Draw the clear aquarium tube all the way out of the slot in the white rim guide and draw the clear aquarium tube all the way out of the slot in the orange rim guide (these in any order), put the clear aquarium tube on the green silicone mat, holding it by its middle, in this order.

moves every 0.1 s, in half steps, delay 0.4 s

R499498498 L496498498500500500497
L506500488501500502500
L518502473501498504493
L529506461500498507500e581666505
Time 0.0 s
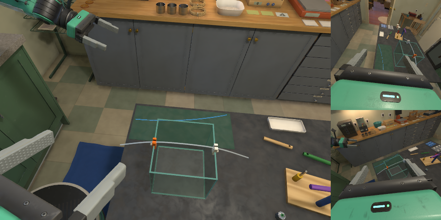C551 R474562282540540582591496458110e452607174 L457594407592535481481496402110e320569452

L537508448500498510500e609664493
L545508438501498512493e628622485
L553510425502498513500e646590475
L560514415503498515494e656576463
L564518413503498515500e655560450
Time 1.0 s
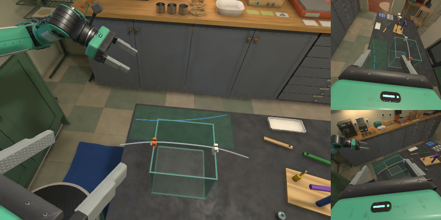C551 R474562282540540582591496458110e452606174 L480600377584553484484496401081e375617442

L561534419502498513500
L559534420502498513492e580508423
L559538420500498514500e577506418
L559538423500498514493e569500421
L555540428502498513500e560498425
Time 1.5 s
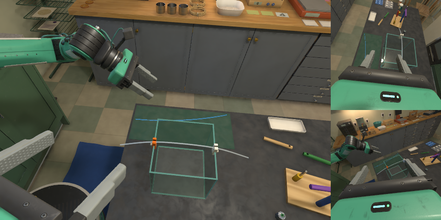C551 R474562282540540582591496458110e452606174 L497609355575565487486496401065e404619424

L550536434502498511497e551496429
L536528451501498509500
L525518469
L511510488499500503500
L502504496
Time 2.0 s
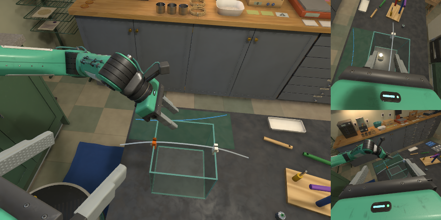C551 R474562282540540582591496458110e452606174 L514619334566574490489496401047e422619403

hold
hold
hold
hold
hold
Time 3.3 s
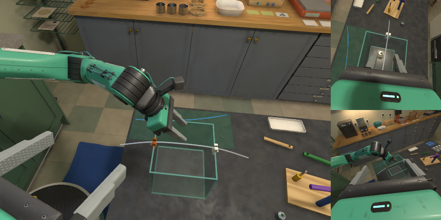C551 R474562282540540582591496458110e452607174 L517622329564576490489496401047e425619398

L506540498
L504536499500500500496
L503530501
L503526501
L500516500
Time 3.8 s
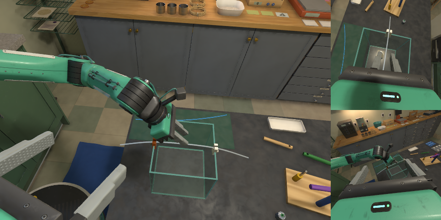C551 R474562282540540582591496458110e452606174 L520633328564576490489496401026e423623397

hold
hold
L497496502500500500478
hold
hold
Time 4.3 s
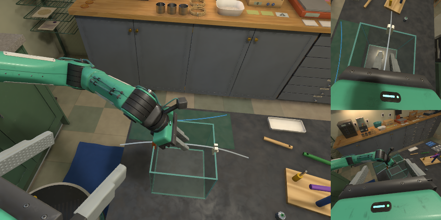C551 R474562282540540582591496458110e452606174 L521639328564576490489496401022e422625397

hold
hold
hold
hold
L498482501
L498462501
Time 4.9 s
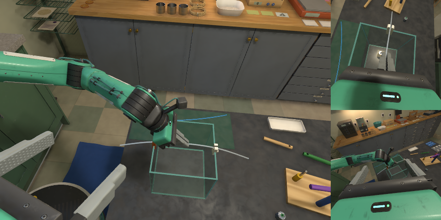C551 R474562282540540582591496458110e452606174 L521638328564577490489496401003e423625397

L497444502e514482495
L498438504
L501448516
L501462526
L500480522
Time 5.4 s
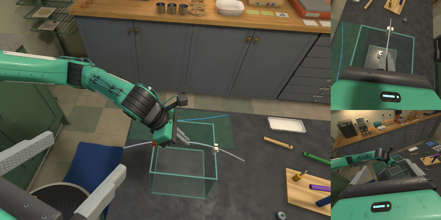C551 R474562282540540582591496458110e452607174 L521633328564577490489496401003e424623396

hold
hold
hold
hold
hold
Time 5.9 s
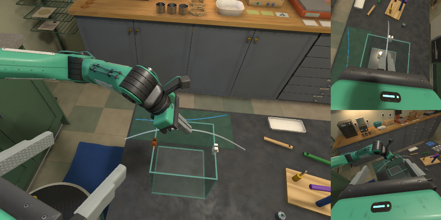C551 R474562282540540582591496458110e452607174 L521623332564577490489496401003e425619398

hold
hold
hold
L499496523
L501496548
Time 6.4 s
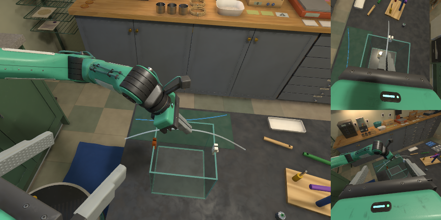C551 R474562282540540582591496458110e452607174 L521623332564577490489496401003e426619398

L505496574502500499500
L506496593
L508498604502500499500
L508504606
L505518603502500499500
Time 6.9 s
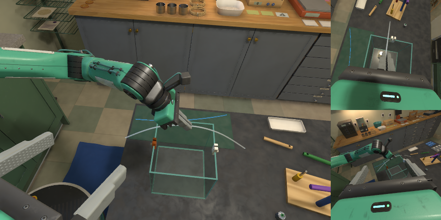C551 R474562282540540583591496458110e452607174 L522623338564576490489496401003e423618403

L506536600504500499500e463512535
L505558581e466524521
L504572558
L500586539
L498594526
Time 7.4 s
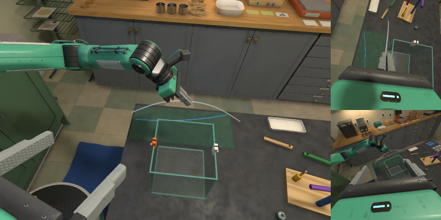C551 R474562282540540582591496458110e452607174 L525626366564576492489498401003e413618416

L499594513502500499500
L497586507
L497568502
L498544504
L498522501
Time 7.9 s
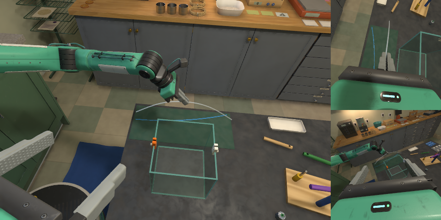C551 R474562282540540582591496458110e452606174 L526648378564576493489499401003e406626418

L497510499
hold
hold
hold
hold
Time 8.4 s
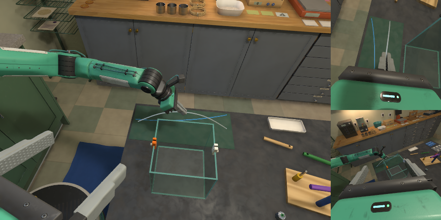C551 R474562282540540582591496458110e452606174 L526662379565576493489500401003e403630417

hold
hold
hold
hold
L497498499
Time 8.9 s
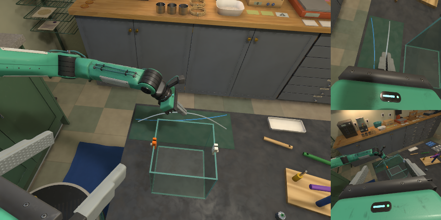C551 R474562282540540582591496458110e452606174 L526662379565576493489500401003e403630417

L499500498
L499514498500502500500
L499532498
L499550498
L500560500501500502500
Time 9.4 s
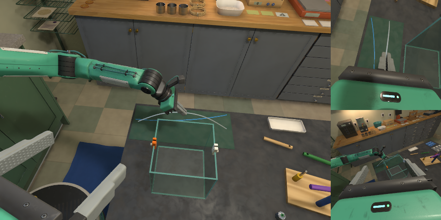C551 R474562282540540582591496458110e452607174 L526662379565576493489500401003e404630417

L500562500
L497558499e497526478
L497550499
L496538501
L498526501
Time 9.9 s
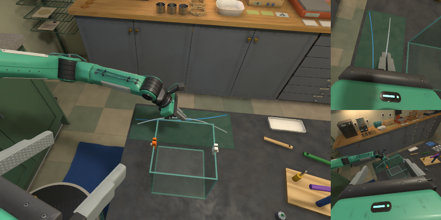C551 R474562282540540582591496458110e452606174 L527675379564577493489500401003e403634414

L497522499e503498498
L497512499e506494501
hold
hold
L498496501500500500512
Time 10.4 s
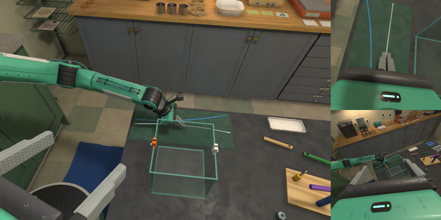C551 R474562282540540582591496458110e452607174 L527686379564577493489500401003e402638411

hold
hold
hold
L497496499500500500506
L493482500
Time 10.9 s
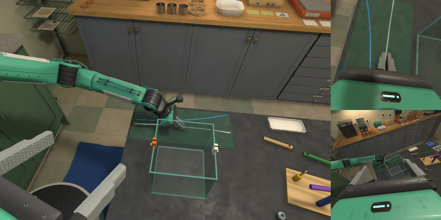C551 R474562282540540582591496458110e452607174 L527687379564577493489500401015e403637411

L487464502501500497513
L480450506
L474444508500500500522
L471432510
L466422514498500501525
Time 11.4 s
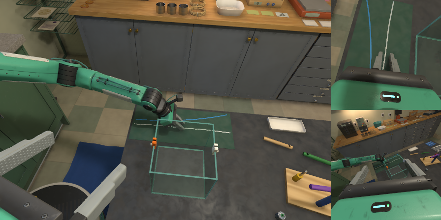C551 R474562282540540582591496458110e452607174 L526684379564576493489500401034e401637413

L461412517
L458408517500500500524
L458408517
L463416516500500500510
L470434513
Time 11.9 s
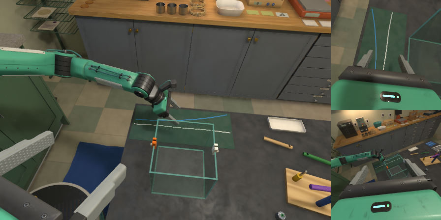C551 R474562282540540582591496458110e452607174 L517665382564576493489500401079e396631423

L480454509e495488511
L488476503
L496490501
hold
hold
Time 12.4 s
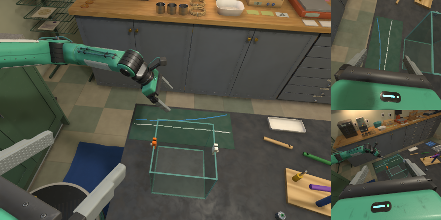C551 R474562282540540582591496458110e452607174 L508645386564576493489500401110e391623431

hold
hold
hold
hold
hold
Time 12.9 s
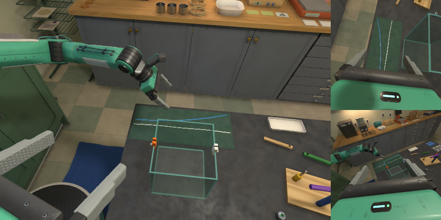C551 R474562282540540582591496458110e452607174 L508644386564576493489500401110e391623431

hold
hold
L497498499
hold
hold
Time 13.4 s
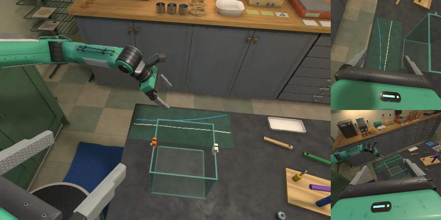C551 R474562282540540582591496458110e452607174 L508644386564576493489500401110e391623431

done
